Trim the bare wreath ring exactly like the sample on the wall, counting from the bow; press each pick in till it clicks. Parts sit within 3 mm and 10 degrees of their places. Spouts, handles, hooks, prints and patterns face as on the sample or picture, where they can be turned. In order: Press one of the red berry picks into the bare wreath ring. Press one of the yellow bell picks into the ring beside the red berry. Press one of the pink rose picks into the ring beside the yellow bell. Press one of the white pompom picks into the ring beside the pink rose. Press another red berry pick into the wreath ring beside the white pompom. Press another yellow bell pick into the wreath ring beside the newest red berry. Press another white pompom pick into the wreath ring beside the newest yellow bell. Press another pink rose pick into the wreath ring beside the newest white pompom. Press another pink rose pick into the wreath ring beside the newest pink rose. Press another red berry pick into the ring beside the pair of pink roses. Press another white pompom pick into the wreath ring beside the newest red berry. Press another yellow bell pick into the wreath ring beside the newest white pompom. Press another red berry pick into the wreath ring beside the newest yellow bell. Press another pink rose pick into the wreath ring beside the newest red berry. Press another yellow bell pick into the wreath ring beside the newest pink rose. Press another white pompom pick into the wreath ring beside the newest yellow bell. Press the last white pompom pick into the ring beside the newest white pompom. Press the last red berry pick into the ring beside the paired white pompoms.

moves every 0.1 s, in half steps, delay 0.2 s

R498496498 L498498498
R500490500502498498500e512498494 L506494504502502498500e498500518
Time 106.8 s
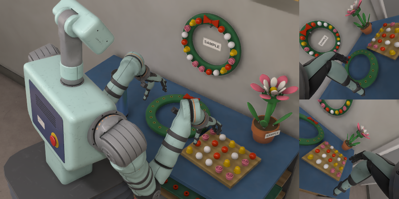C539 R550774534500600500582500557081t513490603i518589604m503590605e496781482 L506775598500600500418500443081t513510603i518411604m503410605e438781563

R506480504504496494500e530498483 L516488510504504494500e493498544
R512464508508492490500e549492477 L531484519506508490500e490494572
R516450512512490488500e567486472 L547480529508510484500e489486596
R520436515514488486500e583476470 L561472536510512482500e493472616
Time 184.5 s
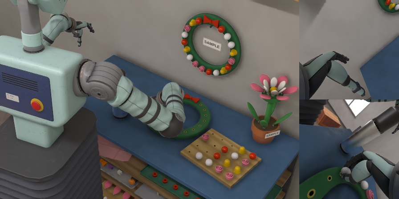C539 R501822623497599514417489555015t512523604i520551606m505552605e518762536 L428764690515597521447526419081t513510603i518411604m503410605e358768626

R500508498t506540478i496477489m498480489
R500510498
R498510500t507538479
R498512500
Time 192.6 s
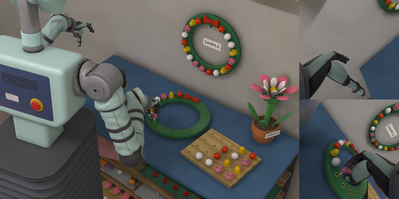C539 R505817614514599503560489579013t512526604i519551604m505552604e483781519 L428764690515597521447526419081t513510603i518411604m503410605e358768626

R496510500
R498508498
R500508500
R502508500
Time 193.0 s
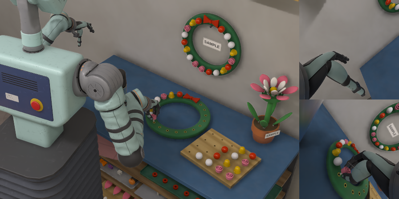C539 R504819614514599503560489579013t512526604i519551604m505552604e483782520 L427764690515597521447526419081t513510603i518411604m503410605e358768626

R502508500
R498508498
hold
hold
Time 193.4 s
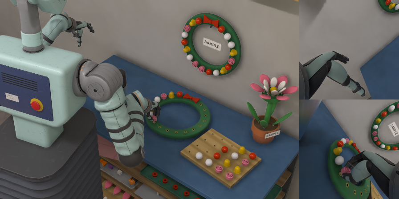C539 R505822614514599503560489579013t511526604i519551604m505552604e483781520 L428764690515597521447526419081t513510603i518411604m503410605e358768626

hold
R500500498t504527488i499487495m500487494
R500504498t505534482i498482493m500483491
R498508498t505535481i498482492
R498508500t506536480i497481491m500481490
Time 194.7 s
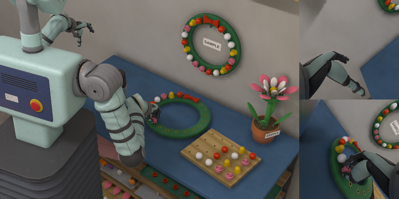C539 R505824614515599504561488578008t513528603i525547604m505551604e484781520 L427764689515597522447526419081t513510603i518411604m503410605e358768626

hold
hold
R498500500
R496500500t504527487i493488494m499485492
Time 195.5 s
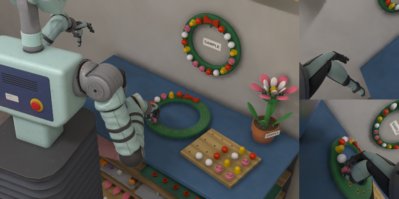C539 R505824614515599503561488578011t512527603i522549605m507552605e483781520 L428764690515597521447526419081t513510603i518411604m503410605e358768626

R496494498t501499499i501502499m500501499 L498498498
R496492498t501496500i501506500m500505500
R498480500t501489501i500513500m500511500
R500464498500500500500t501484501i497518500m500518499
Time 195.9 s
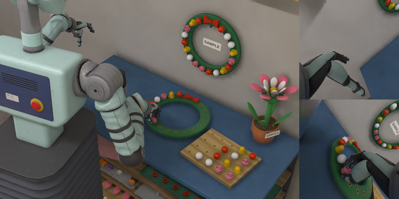C539 R505824614515599503561488579017t512524603i525552604m505555605e483782520 L428764690514597521447526419081t513510603i518411604m503410605e358768626

R512454484500510500500i497515501
R529454465500522500500t500492500i497508500m500507500
R548464443500528500500i497503500e489498474
R562478426498528500500m500499501e497494460
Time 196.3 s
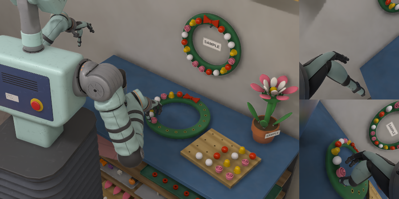C539 R508815611514599502567489573050t513509604i523570605m506572604e481782518 L427764690515597521447526419081t513510603i518411604m503410605e358768626

R568488420498530500500e497492458
R570492420500530500500m500499500e497490458
R570496420500530498500e499490460
R570498420500530498500e499490464
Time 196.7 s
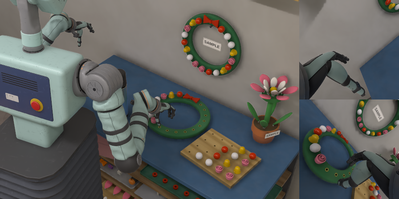C539 R520812596514599499580489559051t513508604i520571605m506572605e480780509 L428764689515597521447526419081t513510603i518411604m503410605e358768626

R568498420500530498500e499490468
R568498420500530500500e501488472
R570498418498530500500e505488476
R570496418498530498500e507490480
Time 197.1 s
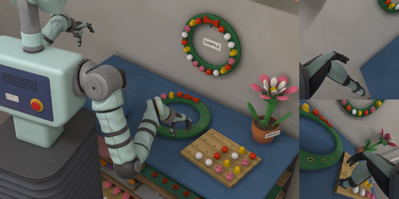C539 R536812578513599496591489540051t513508604i520571605m506571605e480777501 L428764690515597521447526419081t513510603i518411604m503410605e358768626

R568498420498530498500e508492484
R568500422500530500500e512492488
R568502420500530500500e514490490
R566506422500528498500e516492494
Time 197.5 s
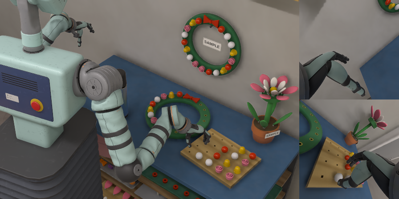C539 R552812560512599493598489518051t513508604i520571605m506571605e482775497 L428764689515597521447526419081t513510603i518411604m503410605e358768626

R554514434498526498500e514496502
R541518453498524498500
R523516473500516498500
R508514488500508500500
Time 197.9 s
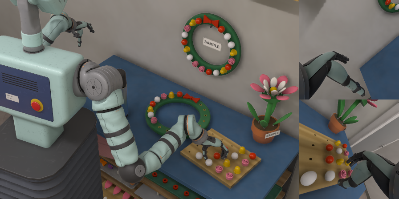C539 R565815545510599490599490497051t513508604i520571605m506571605e485774497 L428764689515597521447526419081t513510603i518411604m503410605e358768626

R502506496500504500500
hold
hold
hold
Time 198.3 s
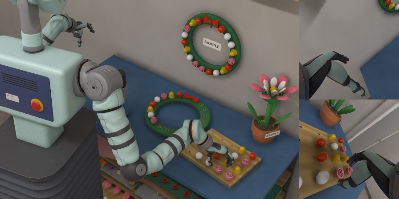C539 R568818543510599490599489491051t513508604i520571605m506571605e486774498 L428764689514597521447526419081t513510603i518411604m503410605e358768626

R498510500t500506500i500494500m500495500
R498522500
R498524500m500495500
R498522498t500504500i500495500m500495500
R498514498t500504500i500495500m500495500
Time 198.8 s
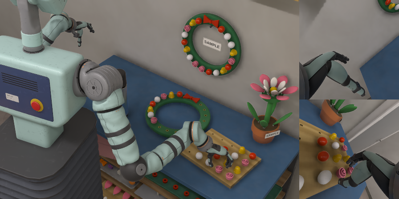C539 R568822543510599490599489491042t513512604i520566605m505567605e485775498 L428764689514597521447526419081t513510603i518411604m503410605e358768626

R498504498t500504500m500495500
R498500500t500504500i500496500m500495500
R498498500t500504500i500496500m500495500
Ri500496500m500495500
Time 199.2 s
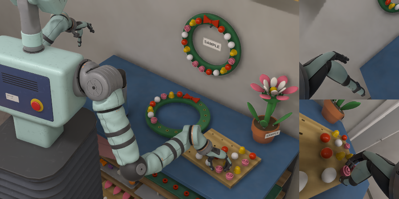C539 R568825542510599490599489491032t513516604i520561605m505561605e485775499 L428764689514597521447526419081t513510603i518411604m503410605e358768626

Rt500504500i500496500m500495500
Rt500504500i500496500m500495500
Rt500499500i500496500m500499500
R498494500i500496500m500501499
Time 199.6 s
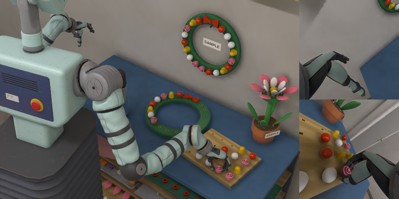C539 R568825543510599490599489491023t513520604i520556605m505556606e485775499 L428764689514597521447526419081t513510603i518411604m503410605e358768626

R498488500t500505499i499499500m500497499
R498478498t501515497i499496499m500493498
R496466500t501518496i499494498m499491497
R490452506500492500500t501515496e504492486
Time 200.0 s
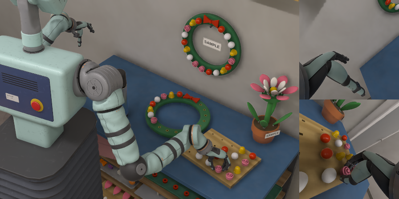C539 R568824543510599490599489491022t513520604i520554605m506555605e485775498 L428764689514597521447526419081t513510603i518411604m503410605e358768626

R479442519500482500500t500515496i499492498m499491497e503488478
R461448541498476500500t501515496m500490497e496496488
R444462560500474500500t501517495i498491497m500490496e488504500
R434478570500474500500t501519494i498491497m500490496e484508506
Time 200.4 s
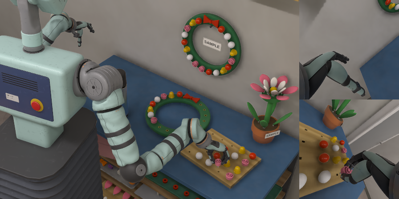C539 R564814546511599491599489500017t513523604i520553605m505553605e485774495 L428764689514597521447526419081t513510603i518411604m503410605e358768626

R432488574500474500500t501520494e486510510
R432492574500472500500t501520493i499490497m499490496
R432496572500472500500m499489496
R432498572502472500500
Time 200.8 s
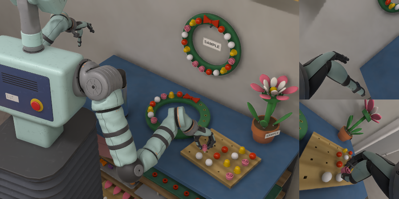C539 R550810562513599493597489520014t513525604i519551605m505551604e482776498 L428764690514597521447526419081t513510603i518411604m503410605e358768626

R432496574502472500500e499510522
R434496574500472502500e503510526
R434498572500472502500e501510530
R432500572502474500500e501510532
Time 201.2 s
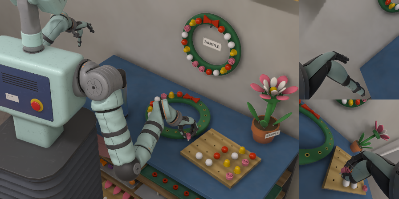C539 R536809578515599495591489540012t513526604i520551605m505550605e480778503 L428764689514597521447526419081t513510603i518411604m503410605e358768626

R432500574502474500500
R434504572500472502500
R438510568500472502500
R450518555502474500500
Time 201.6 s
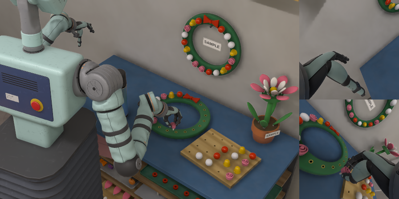C539 R521810595515599498581489558012t513526604i520551605m505550605e480781511 L428764689514597521447526419081t513510603i518411604m503410605e358768626

R463524539502480500500
R481522519500488502500
R494516504500494502500e516496498
R498508498
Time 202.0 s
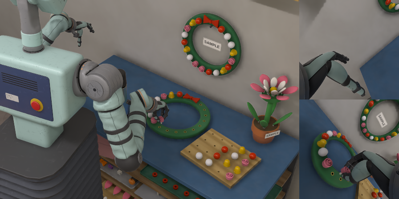C539 R511815606515599501570489571012t513526604i520551605m505550605e481781515 L428764690515597521447526419081t513510603i518411604m503410605e358768626

hold
R500498498
hold
hold
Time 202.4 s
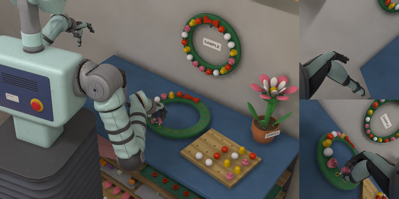C539 R511817606514599501568489572012t513526604i520551605m505550605e483781514 L428764690515597521447526419081t513510603i518411604m503410605e358768626

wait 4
R496502500
R494506500
R496508500
R498508500
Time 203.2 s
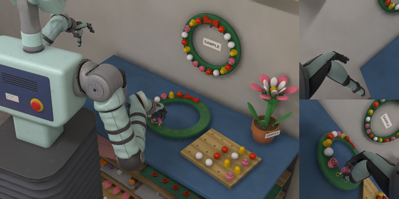C539 R510818606514599501569489572012t513526604i520551605m505550605e482781515 L428764690515597521447526419081t513510603i518411604m503410605e358768626

R500506500
R502506500
R502508498
R498508498
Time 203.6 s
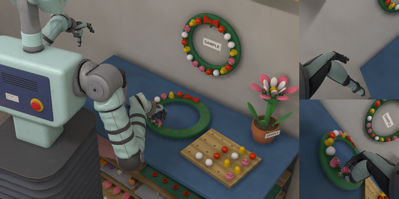C539 R511820607514599501569489572012t513526604i520551605m505550605e483781515 L428764690515597521447526419081t513510603i518411604m503410605e358768626

R498504498
Rt500519494m500489495
hold
hold
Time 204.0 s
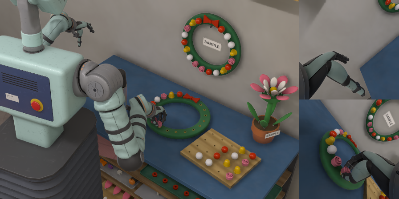C539 R511822606514599501568489572012t512526604i520551605m505550605e483781515 L428764690515597521447526419081t513510603i518411604m503410605e358768626

R498500498t503529486i498487494m499485491
R498504498t505537480i497483492m499481489
R500508500t505537479i497483492m500481489
R500510500t506538478i497480491m501479488
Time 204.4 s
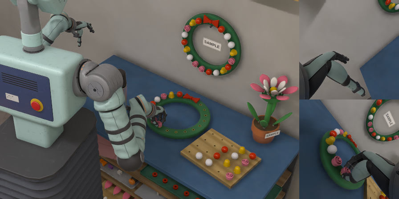C539 R510822606514599501568489572011t511526604i519550604m502550604e482781514 L428764690515597521447526419081t513510603i518411604m503410605e358768626

R500510498t505537479m500480489
R500510498
R498512498i496482492m498479488
R496516498
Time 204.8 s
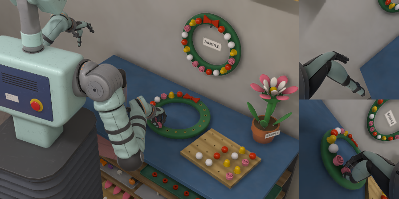C539 R511824607515599501569489572009t511528603i522548604m506550605e483781515 L427764689515597521447526419081t513510603i518411604m503410605e358768626

R498520498
R498524498t508537478i498481491m498479489
R500498498
hold
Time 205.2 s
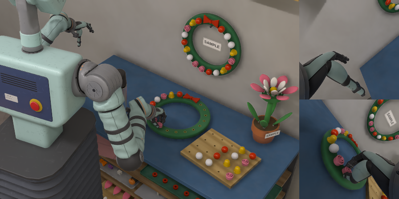C539 R510824607515599502569488572009t509528603i517549605m505551605e482781515 L427764689515597521447526419081t513510603i518411604m503410605e358768626

hold
hold
hold
hold
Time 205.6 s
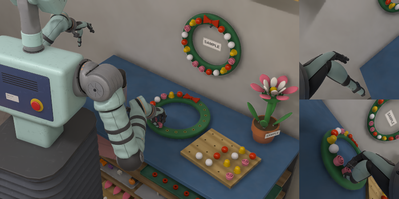C539 R510824607514599501568489572010t509528603i517550605m505551605e482781515 L427764690515597521447526419081t513510603i518411604m503410605e358768627

R500500496t505522490i500489495m500487494
R500498496t500502500i500499500m500499500
Rt500499500i500501500m500501500
R500496496t500499500i499501500m499501500
R500496496t500499499i499501499m500501499
R500492496t500499499i499501499m500501499
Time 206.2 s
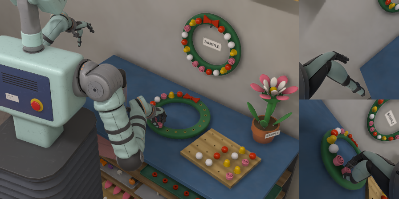C539 R510824607514599501568489572015t509525604i517552605m505554606e482781515 L427764690515597521447526419081t513510603i518411604m503410605e358768626

R500480496t501493500i500508500m500506499
R502464496t503486501i501515500m500512499
R516454484502510500500t503481500i503521499m500517498
R535454469502520500500t502488501i502512500m500511500
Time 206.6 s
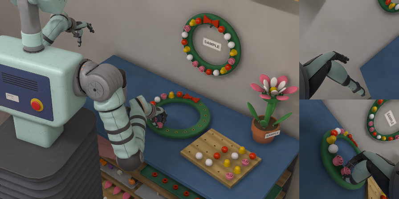C539 R511821606514599501569489572024t510521603i517558605m505558606e482781514 L428764690515597521447526419081t513510603i518411604m503410605e358768626

R559466452500526500500t501495500i502504500e502496486
R576480440498528500500i501498501e511492478
R584488434500528498500e513490474
R584494432500528498500i500499500e511490474
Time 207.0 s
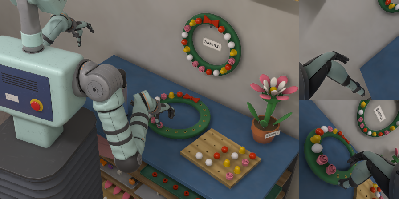C539 R521813598514599499579489561052t512507604i520572605m505572605e482780511 L427764690515597521447526419081t513510603i518411604m503410605e358768626

R584496430500528498500e513488478
R582496432500528498500e515488482
R582498432498528500500e518490488
R584500432498528500500e520490491
